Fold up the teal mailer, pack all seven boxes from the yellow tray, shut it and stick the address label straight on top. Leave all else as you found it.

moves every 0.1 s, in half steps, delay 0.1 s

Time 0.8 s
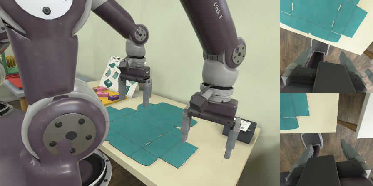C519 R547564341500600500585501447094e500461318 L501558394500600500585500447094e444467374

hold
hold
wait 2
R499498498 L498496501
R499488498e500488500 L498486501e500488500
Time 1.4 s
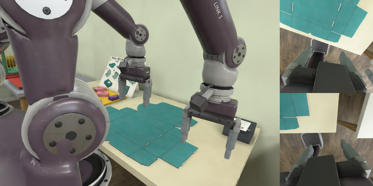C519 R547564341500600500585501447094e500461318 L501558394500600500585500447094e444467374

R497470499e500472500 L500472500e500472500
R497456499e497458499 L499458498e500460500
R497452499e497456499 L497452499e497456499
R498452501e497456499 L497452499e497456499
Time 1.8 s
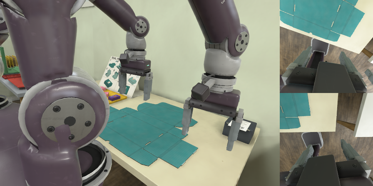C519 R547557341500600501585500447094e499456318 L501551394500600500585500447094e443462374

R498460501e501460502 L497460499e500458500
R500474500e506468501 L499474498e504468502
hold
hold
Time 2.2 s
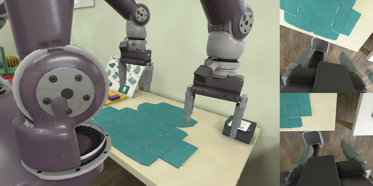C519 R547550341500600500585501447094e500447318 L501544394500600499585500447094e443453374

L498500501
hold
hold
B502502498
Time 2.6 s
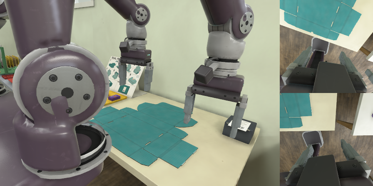C519 R547550341500600500585501447094e500447318 L501544394500600500585500447094e444453374

B511509491
B523518480
B533526471
B540532465
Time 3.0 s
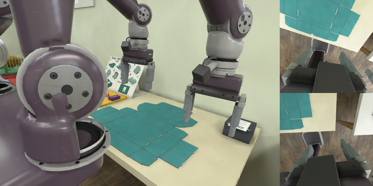C519 R547550344500600501582501443094e499447322 L503544398500600500582500443094e444453380

B543534463
B542532464
B535528469
B525520477
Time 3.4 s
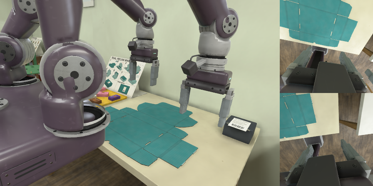C519 R547550355500600500576500435094e497447337 L509544414500600499576500435094e449453400

B513510488
hold
hold
hold
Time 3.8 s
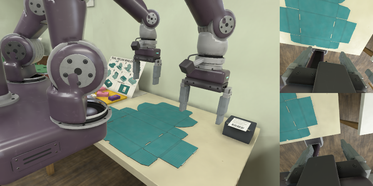C519 R547550357500600500574500432094e497447343 L511544417500600499574500433094e451453408

hold
hold
hold
hold
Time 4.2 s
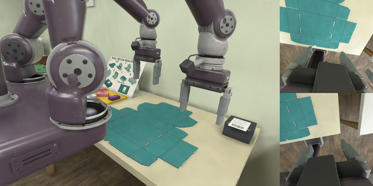C519 R547550357500600500574500433094e497447342 L511544417500600499574500433094e451453408

R514530547500500500481 L481524547500500500486
R532560596500500500463 L464550593500500500473
R539574619 L457562616
R538574618501500499482 L457562616500500500486
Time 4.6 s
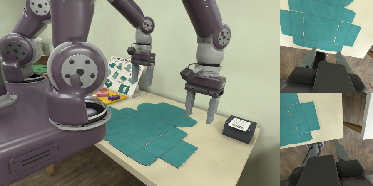C519 R551558370499600500574500432057e504451348 L507551430500600499574499433067e451454413

R535574615 L454558613
R537574613503500497482 L454558613503500500486
R537576613 L456560614
R535580609501500499489 L456560614503500500487
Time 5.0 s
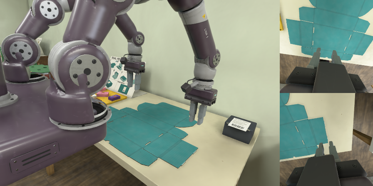C519 R559575394499600499574500432021e518466365 L498564454500600499574499433039e452459427

R531584599 L456560611
R529588590503500497490 L458562607503500500490
R528592583 L459566600
R525590575 L461572596503500500493
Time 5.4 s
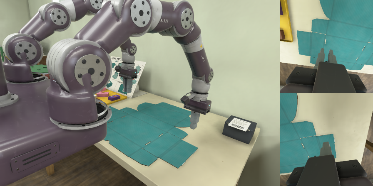C519 R566596417499600499574500432000e528493383 L488579480500600499574500433016e451473446

R515558546 L464578591
L465582586501500499492
L466584581
R499498499 L470580574
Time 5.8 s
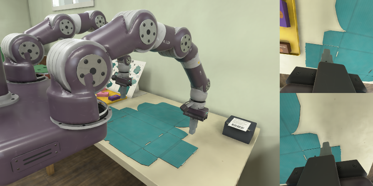C519 R568603423499600499574500432000e529503386 L482594497500600499574499433000e450486457

L481552547
R500500500
hold
L500498497503500500500
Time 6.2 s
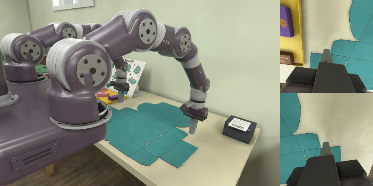C519 R568603424500600500574500432000e529502386 L479603505500600499574499433000e448499463

hold
hold
R495520507 L500522500
R492538515 L501544501
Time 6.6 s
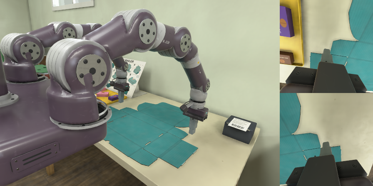C519 R568604424500600500574500432000e529502386 L479603505500600500574500433000e448499463

R492540512 L501546501
R498530504 L501532501
R499520499 L499520499
R499516496 L499514499
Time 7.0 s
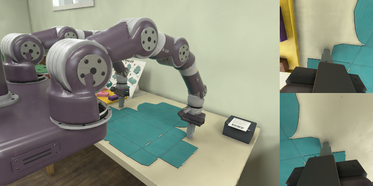C519 R567612426500600500574500432000e529510388 L479612505500600500574500433000e449507464

R499512499 L499512499
R499514499 L499514499
L499516499
hold
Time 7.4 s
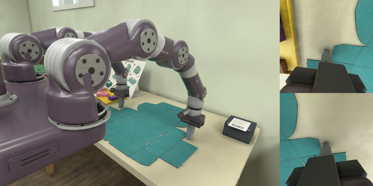C519 R567613426500600500574500432000e529512388 L479613505500600500574500433000e449509464

hold
R497506500 L500506497
R496498501 L502498496
R493498504 L505496493
R491498505 L506496492
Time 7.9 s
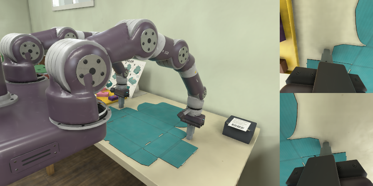C519 R567613426500600500574500432000e529511388 L479613505500600500574500433000e449508464

R491498505 L506498492
R493500504 L505500493
R496500504 L504500496
R494498503 L504498496
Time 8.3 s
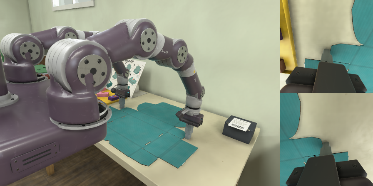C519 R566613427500600500574500432000e528511389 L481613504500600500574500433000e450508463

R496494501 L502494496
R496488501 L502488496
R494472503 L503472494
R490456507 L507458490
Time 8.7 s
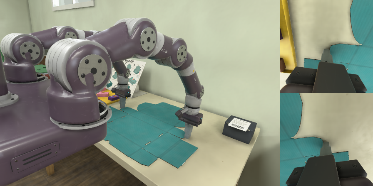C519 R565612428500600500574500432000e528510389 L481612503500600500574500433000e450507463

R484448512 L513450485
R478450518 L519450480
R474456524 L527454473
R468462530 L532462467
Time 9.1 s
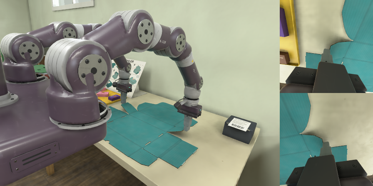C519 R563602430500600500574499432000e525501390 L484602502499600501574501433000e451498461

R462472535 L537474463
R456484541 L541484459
R452492545 L547488457
R447494546 L550490454
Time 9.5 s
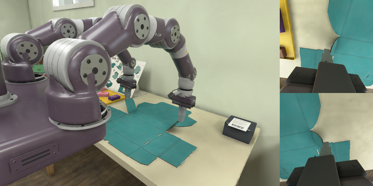C519 R556594436500600499574500432000e520496393 L491595494499600501574501433000e455493456

R444500546 L551500452
R446518545 L550512454
R452536542 L544528459
R459546538 L538540465
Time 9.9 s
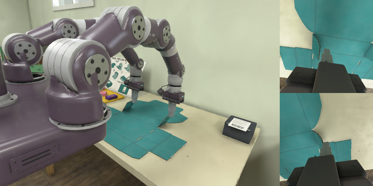C519 R545594446500600500574500432000e514498398 L502596484500600500574501433000e461494450

R466550528 L529548470
R474552522501500499500 L522550477
R484546512 L512544486
R490536507 L505536493
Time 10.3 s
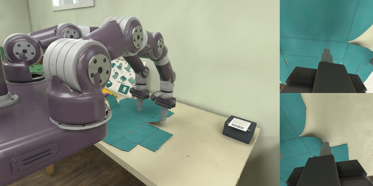C519 R538605452500600499574499432000e511508403 L509605478499600500574500433000e466504447

R496524501 L500524497
R499514499 L500514497
R503506494 L506506495
R509502489 L510502490
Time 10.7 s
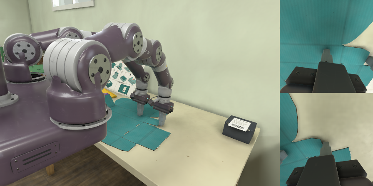C519 R537611453500600499574499433000e510513404 L510611477500600500574500433000e467509447

R518500481 L516500482
R524498478 L521500478
R521498481 L519498480
R516492482 L510492488
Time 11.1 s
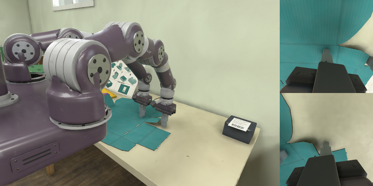C519 R540611450500600500574500433000e513512402 L513612474500600500574500433000e469510445

R522456474 L488456508
R534420463 L466420528
R553412448 L443412547
R558430433 L427428554
